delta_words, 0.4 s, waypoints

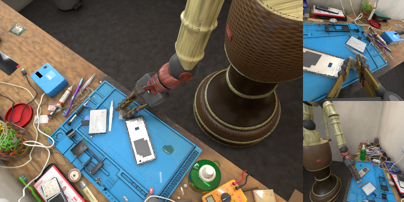R -162 686 295, -72 68 -16, -47 -31 83, 21. Camera 1475, -9 90 43, 99 10 0

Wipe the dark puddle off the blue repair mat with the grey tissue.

R down 1 near 3 tipaway 6 ccw 5 tipleft 1 close 16
